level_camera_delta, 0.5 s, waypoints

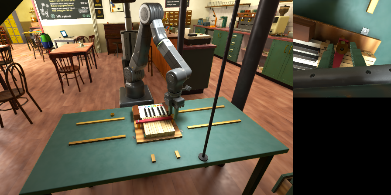R 130 498 686, 0 100 0, 51 0 -86, 32. Base. Camera 1323, -2 49 87, 100 3 0

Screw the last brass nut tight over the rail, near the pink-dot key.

R450475513499482500506 B500499500
